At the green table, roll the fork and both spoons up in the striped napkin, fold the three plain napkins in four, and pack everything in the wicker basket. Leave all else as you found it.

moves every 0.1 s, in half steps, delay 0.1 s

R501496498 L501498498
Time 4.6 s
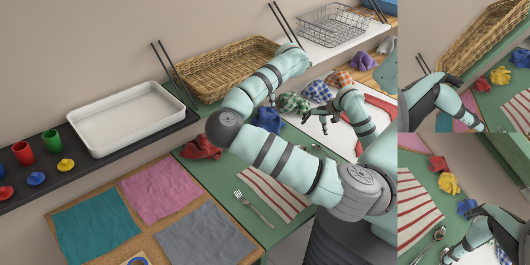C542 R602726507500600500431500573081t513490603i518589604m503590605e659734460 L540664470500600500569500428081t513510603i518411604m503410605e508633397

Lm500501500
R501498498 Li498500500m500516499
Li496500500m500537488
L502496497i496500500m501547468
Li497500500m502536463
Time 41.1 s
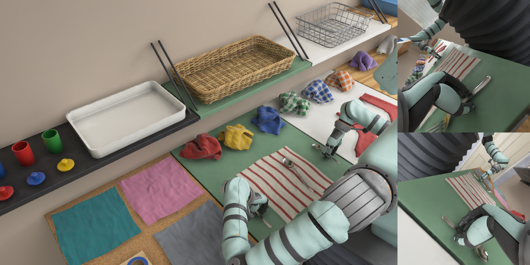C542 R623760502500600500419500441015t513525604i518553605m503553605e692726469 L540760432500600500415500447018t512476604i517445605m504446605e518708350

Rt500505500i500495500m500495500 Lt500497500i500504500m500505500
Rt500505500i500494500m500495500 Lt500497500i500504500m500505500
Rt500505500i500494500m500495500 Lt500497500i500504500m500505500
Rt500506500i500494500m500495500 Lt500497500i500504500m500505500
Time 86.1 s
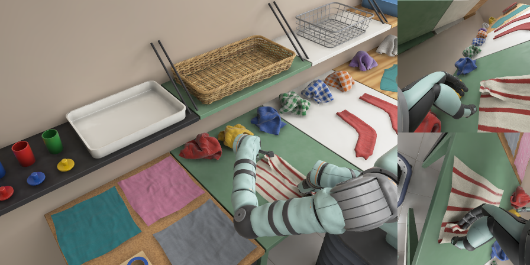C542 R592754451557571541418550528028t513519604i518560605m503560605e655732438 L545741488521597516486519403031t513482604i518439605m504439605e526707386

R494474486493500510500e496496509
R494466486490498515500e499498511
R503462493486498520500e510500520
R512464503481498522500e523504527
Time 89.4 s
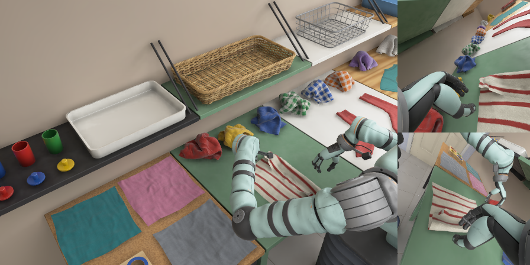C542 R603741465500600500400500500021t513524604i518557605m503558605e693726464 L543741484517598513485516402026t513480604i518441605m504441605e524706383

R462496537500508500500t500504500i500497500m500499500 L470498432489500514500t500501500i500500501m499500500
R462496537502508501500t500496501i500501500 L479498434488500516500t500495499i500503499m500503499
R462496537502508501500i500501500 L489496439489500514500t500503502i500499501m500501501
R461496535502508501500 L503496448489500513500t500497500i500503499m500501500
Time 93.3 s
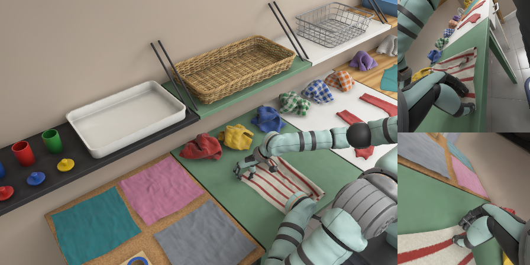C542 R533760474500600500401500516022t513522605i518558605m503557605e628705469 L572760427500600500484500401019t513475603i518444605m503444605e535717339

Ri500499500 L502500501t501493498i500505499
Rt500504500i500497500m500499501 Lt500499500m500502500
R504502500t500506500i500495500m500496501 Lt500500501m500503500
Ri500495500 L502500501i500501500
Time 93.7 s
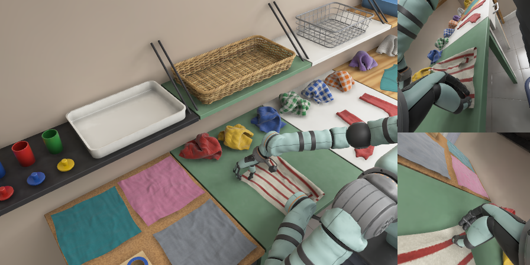C542 R533760474500600500401500516023t513522605i518557605m503557605e628705469 L572760428500600500484500401004t514465601i518450603m503447604e535717339

R504502500t500508499i500494500m500494500 Lt500498500
R506502501t500508499i500494500m500494500 L501502503t500497499i500502500m500503500
Rt500508499i500494500m500494500
R504502500t500507500i500494500m500494500 L502500501
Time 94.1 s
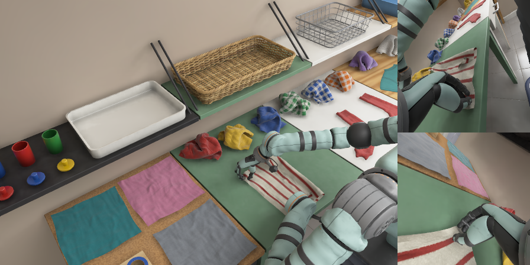C542 R533760474500600500401500516010t513526605i518549606m504549606e629706470 L572761428500600501484501401001t514464602i518452603m503450604e535717339

R505502498t499507500i500494500m500494500 L502502501i500501500m500502500
Rt500508499i500494499m500494499 L502502501t500499500
R504504500t500510498i500493498m500494499 L502502501
R506504501t500510499i500496499 L502502501i500501500
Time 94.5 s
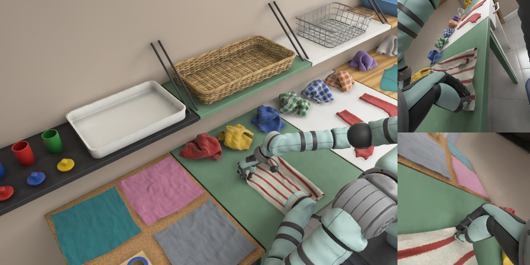C542 R534760474500600500401500516000t513530606i518542605m503542605e630706470 L572761429500600501484501401000t514463601i518453603m503452603e535717340

R504502500t500510497i500497499m500499499 Lt500498500
Rt501515495i499493497m500497498 Lm500501501
Rt501519494i498489496m500495498
Lt500498499i500501500
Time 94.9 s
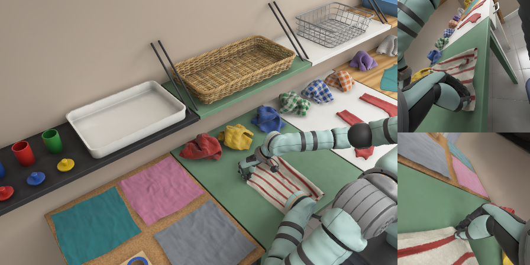C542 R534760474500600500401500516000t513531606i518542606m503541605e630706470 L572761429500600501484501401000t514463602i518454603m503453603e535717340

Lt500497499m500501500
Rm501496498
Lt500496499i500503500m500502500
Lt501490496i499507498m501504499
L501502498t502489495i499507497
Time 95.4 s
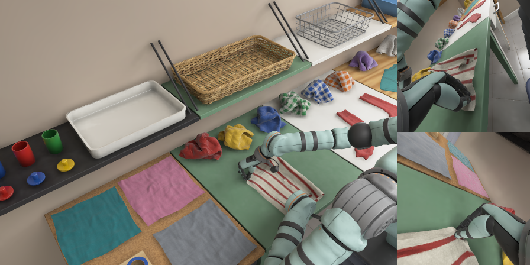C542 R534760474500600500401500516000t512532606i516543606m503540605e630706470 L572761429500600501484501401000t513462602i518454604m503454604e535717340

Lt502489495i499508497m500504499
Lm500503499
Lt500505503i501499502m500500502
Lt500504503i501500502m500501502
Lt500502502i501501501m500502501
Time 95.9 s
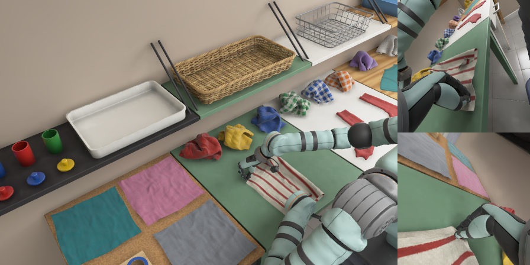C542 R534760474500600500401500516000t512532606i516543606m503540605e630706470 L572760429500600501484501401000t513464603i517455605m504457605e535717340

Lt500498502i500503501m500504501
R502498501 L502498501500500500500i500504500m500504500
Lt500496500i500505499m500504500
Lt500493498i500504499m500502499
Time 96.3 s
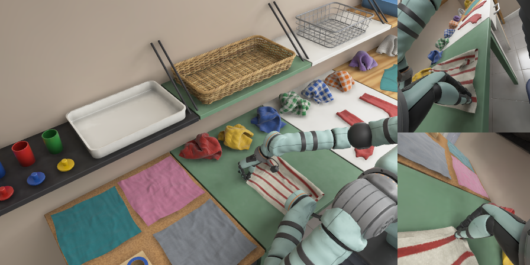C542 R534760474500600500401500516000t512533606i516543606m503540605e630706470 L572760429500600501484501401000t512464605i518456606m504459606e535717340

Lt501485495i499509497m500504498
Lt502478491i498514494m501506496
R503498499 Lt503475490i498516493m501508496
R503494499 L501496498
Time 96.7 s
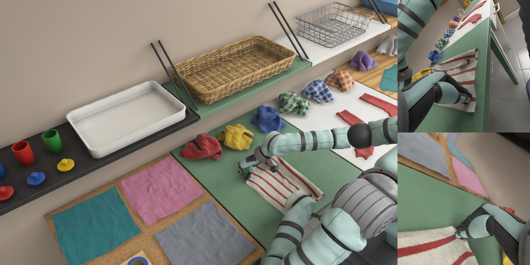C542 R534760474500600500401500516000t512533606i516543606m503540605e630706470 L572760429500600501484501401000t512460604i518457606m504460605e535717340

R503490499 L501492498
R504484500 L504484500
R507478499 L506478501
R508478502 L505476503m499506496
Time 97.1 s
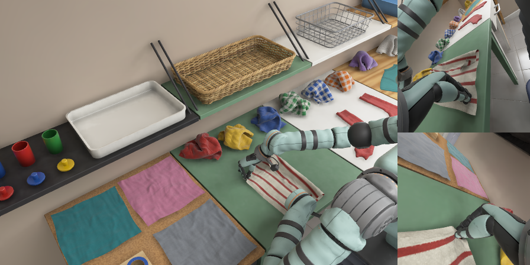C542 R534757474500600500401500516000t512533606i516543606m503540605e631706471 L572758429500600501484501401000t512460604i517457606m505461605e534717341

R509478504 L507476503
R511476505 L506476505t501503500i500502499m499497500
R510478507 L508478506
R508482506 L508482506t501504500i501501500
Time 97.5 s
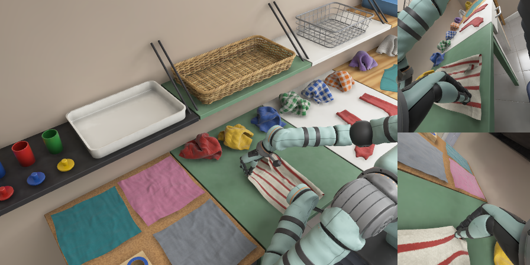C542 R536753475500600500401500516000t512533606i516543606m503540605e632706473 L573753430500600501484501401000t511461605i518456606m503460605e534717342

R507486503 L506488505t500500499i500503499
R505492503 Li500504499m500500501
Lt500498499m500501500
Lm500501500
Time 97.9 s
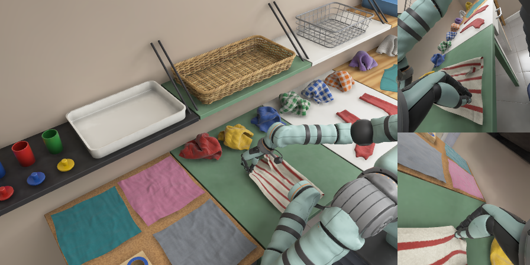C542 R537751476500600500401500516000t512533606i516543606m503540605e633706474 L574752431500600501484501401000t512463604i519456606m503460605e534718344

Lt500499499m500499500
Lm500499500
hold
Lt500497499
R504496500 L503496499i500503499
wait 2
L501498498
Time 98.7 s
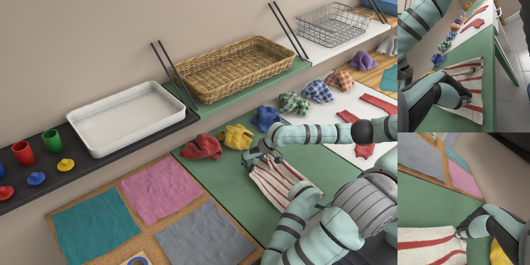C542 R537751476500600500401500516000t512533606i516543606m503540605e634706474 L574752431500600501484501401000t512463604i519457606m503459605e534718344

L499500497t500502500i500499500m500496501
L493504497t499512501i501490501m499489501
L489506495t499520500i500483500m499479502
L490508493t500519500i500481500m500483500
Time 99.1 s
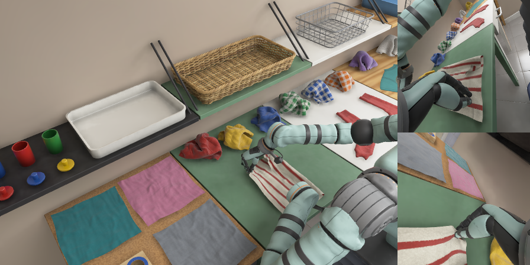C542 R537751476500600500401500516000t512533606i516543606m503540605e634706474 L572753430500600501484501401004t512468604i520452606m503452606e533717343

L490508493i499488499
L494510495t501505500
L495512496
L497512496i499500500
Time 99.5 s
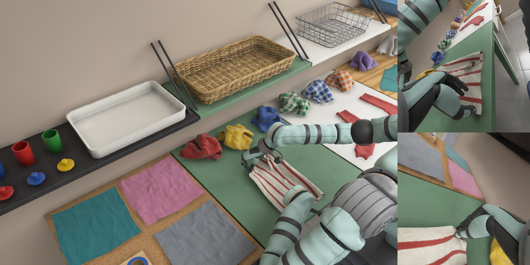C542 R537751476500600500401500516000t512533606i516543606m503540605e634706474 L570755429500600501484501401033t512484604i519437606m503439606e532716341

L498512499i499501500
L500512500
L501512498
L501508498
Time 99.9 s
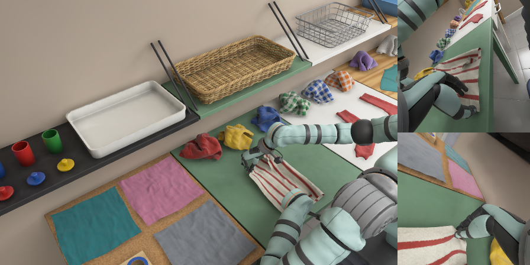C542 R537751476500600500401500516000t512533606i516543606m503540605e634706474 L569759429500600501484501401033t512484604i518438605m503438606e533716339

L502504501
hold
L503498499
hold
hold
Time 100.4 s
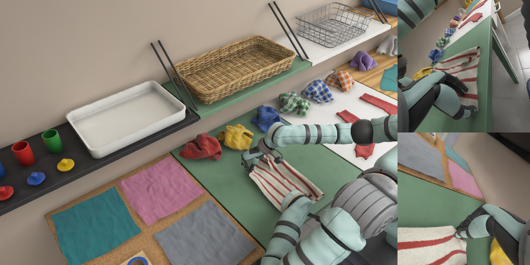C542 R537751476500600500401500516000t512533606i516543606m503540605e634706474 L569760429500600501484501401033t512484604i518438605m503438606e533716339

hold
L500500500
hold
L503500499
L503502499
Lm501500500
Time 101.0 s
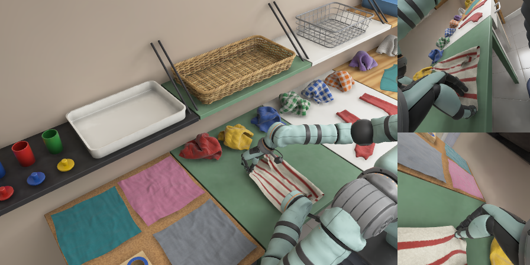C542 R537751476500600500401500516000t512533606i516543606m503540605e634706474 L569760429500600501484501401033t512484604i518438605m503439605e533716339

Lt500499501
hold
Lt501499501
Lt501499500
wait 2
Lt501494500i500506500m499505500
L504500502
Lt500494500i500506500m500505500
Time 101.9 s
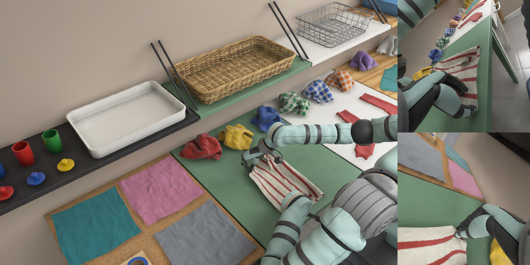C542 R537751476500600500401500516000t512533606i516543606m503540605e634706474 L569760429500600501484501401029t512482605i518441606m503441605e533716340

L503500504t500494500i500506500m500505500
Li500506500m500505500
L503502504t500494500i500506500m500505500
Lt500494500i500507500m500505500
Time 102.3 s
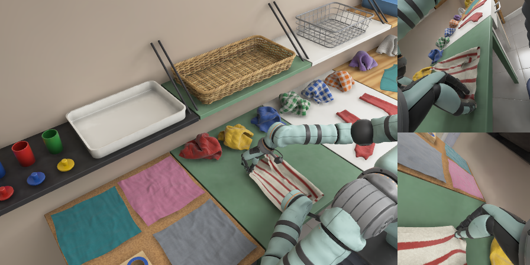C542 R537751476500600500401500516000t512533606i516543606m503540605e634706474 L569760430500600501484501401017t513477605i518447606m503447605e533716340

L501500503t500493500i500507500m500505500
L503500504t500492499i500508499m500505500
L503500504t500492500i500508499m500506500
Lt500493499i500508498m500506499
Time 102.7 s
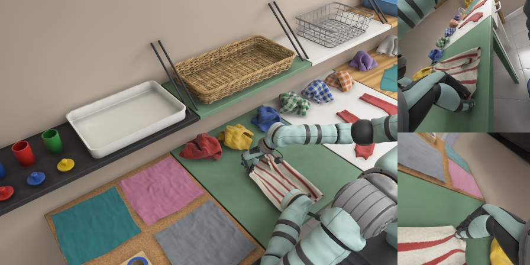C542 R537751476500600500401500516000t512533606i516543606m503540605e634706474 L569760430500600501484501401006t512471605i518453606m503452606e533716341

L504502502t500493499m500506499
Lt500492499i500504499m500506500
Lt501497499
L501500503t501492497i499504498m500501499
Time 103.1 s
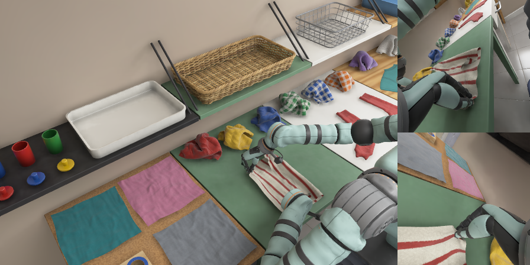C542 R537751476500600500401500516000t512533606i516543606m503540605e634706474 L569760430500600501484501401000t512468606i519458606m503459606e533717341

Lt502482494i498510496m501505497
Lt503474490i497514493m501507496
Lt503474489i497516492
Lt503476490
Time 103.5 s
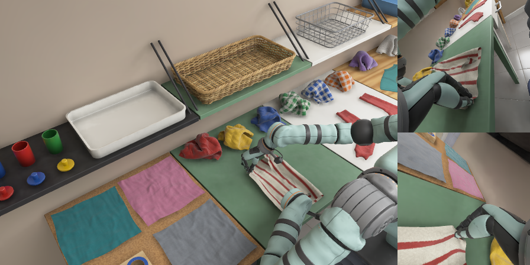C542 R537751476500600500401500516000t512533606i516543606m503540605e634706474 L569760431500600501484501401000t512465605i519458605m504461605e533717341

hold
L504498500
R504494502 L505494503499500502500
R505492504499500502500 L507484503
R506490505 L509476504498500504500
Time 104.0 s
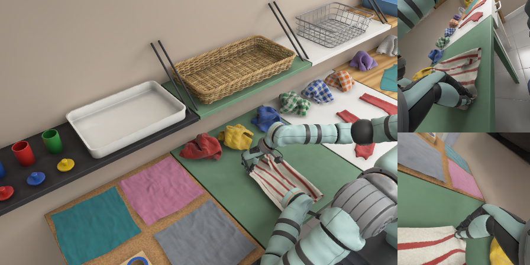C542 R537751477499600500401499516000t512533606i516543606m503540605e634706474 L570759431499600500484500401000t511464605i519458606m504461605e534717342

R510488507498500504500 L512472508496500505500
R511488510 L514468511496500505500
R513484511496500505500 L516468512495500506500
R516482512495502506500 L518470513494500508500
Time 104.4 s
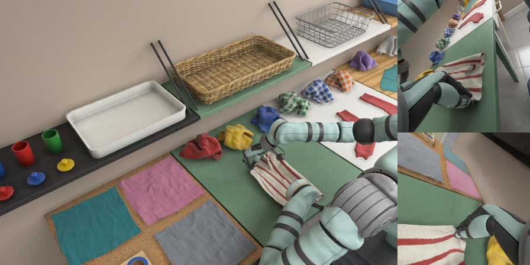C542 R539748479497600498401497516000t512533606i516543606m503540605e637707476 L572753433495600497484496401000t512464605i519458606m504463604e534719349

R520480514495502506500 L520470514494500508500
R522480515495500506500 L522470515494500508500
R523480518494500508500 L523472518494500508500
R524480518494500508500 L523476518493500510500
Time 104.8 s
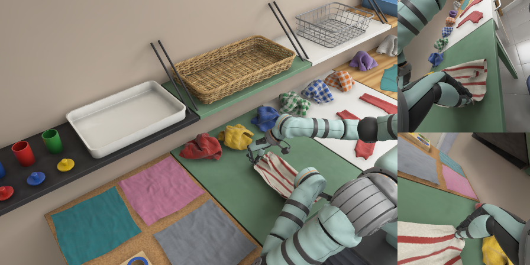C542 R543745482491599494402492517000t512533606i516543606m503540605e643708480 L576747437489599492484491402000t512463605i519458606m504463604e537722359

R525482517497500507500 L524480518493500510500
R524484518497500507500 L526482519496500509500
R526486519495500506500 L526484519495500511500
R526486519495498506500 L528486520493500510500
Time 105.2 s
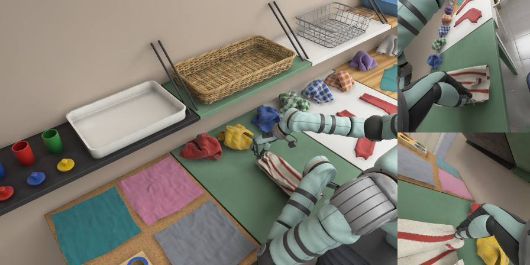C542 R547742486487599491402488517000t512533606i516543606m503540605e648709482 L580744440483598488485486402000t512463605i519458606m504463604e541724368

R528488520495500506500 L531486519493500510500
R528490520495500506500 L530488521493500510500
R528492520495500506500 L528490520493500510500
R528492520494500508500 L529492518493500510500
